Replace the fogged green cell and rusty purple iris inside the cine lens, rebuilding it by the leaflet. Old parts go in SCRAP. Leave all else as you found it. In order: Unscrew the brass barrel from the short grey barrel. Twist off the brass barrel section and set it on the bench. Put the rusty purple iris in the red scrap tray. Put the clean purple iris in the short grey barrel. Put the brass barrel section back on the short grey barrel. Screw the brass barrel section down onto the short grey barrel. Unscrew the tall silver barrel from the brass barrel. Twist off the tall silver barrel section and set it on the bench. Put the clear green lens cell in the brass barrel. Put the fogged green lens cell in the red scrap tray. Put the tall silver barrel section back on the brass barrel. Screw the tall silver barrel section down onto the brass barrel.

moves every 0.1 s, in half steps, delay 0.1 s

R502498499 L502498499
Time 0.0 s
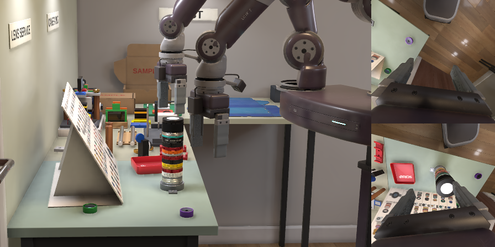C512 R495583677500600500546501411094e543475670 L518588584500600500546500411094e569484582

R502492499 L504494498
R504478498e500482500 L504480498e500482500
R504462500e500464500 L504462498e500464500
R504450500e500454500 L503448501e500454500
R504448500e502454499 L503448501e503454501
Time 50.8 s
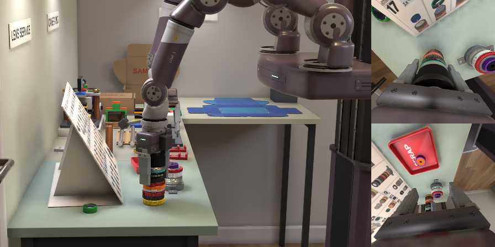C512 R490606708508588453599500517078e511490733 L486622635501600500554500584070e519502635

L500498498502500500460
L500498498502500500460
L502498498500498502460
L502498498500500502490
L502498498500500500490
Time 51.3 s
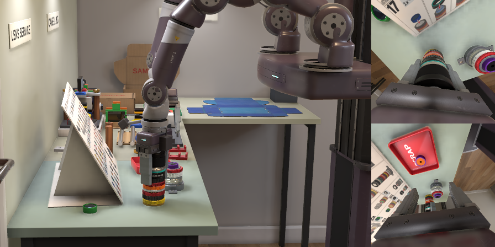C512 R490606708508588453599500517078e511490733 L486622635500600500554500584060e519503635

L500498498500500500490
hold
hold
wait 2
L502486500
L504470503
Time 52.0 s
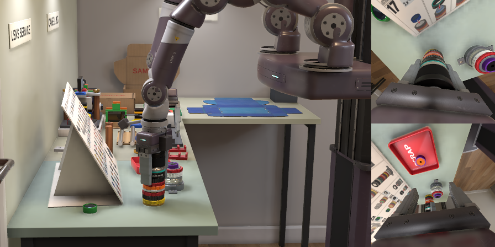C512 R490606708508588453599500517078e511490733 L486622635500600500554499584059e519503635

L506444513
L512422526500498500500
L519412544500496500500
L525420559
L528444575500496498500
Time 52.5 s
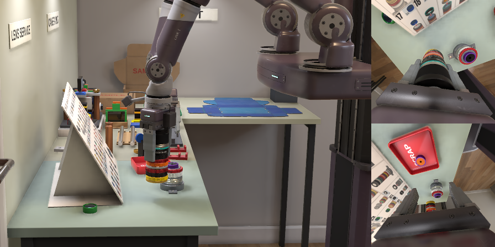C512 R490606707508588453599500517078e511490733 L489606641499600500553500585059e524490638

L533468586500496498500
L536486591
L535494585502498500500
L528496565502498500500
L518496541
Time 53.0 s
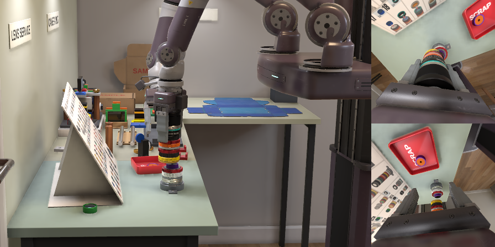C512 R490606708508588453599500517078e511490733 L496600663500600500550500586059e530482652

L509496520
hold
hold
hold
hold
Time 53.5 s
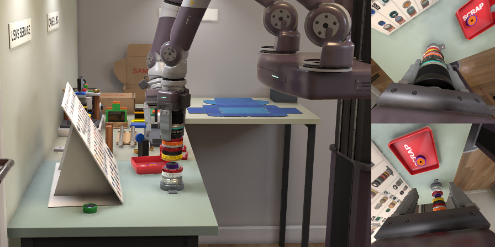C512 R489606708508588453599500517078e511490733 L498600666500600500550500587059e531482655

L504506501
L504518501500498500500
L502520498
L500516498
L502512498
L504508499
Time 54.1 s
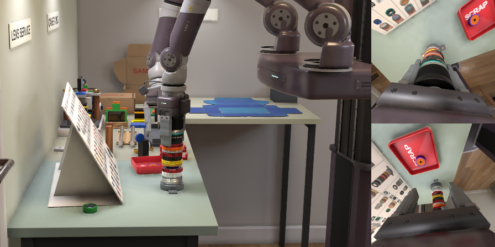C512 R490606708508588453599500517078e511490733 L498605667500600500549500587059e530486656

L502502498
hold
hold
L502500498500506500500
L502500498500532500500
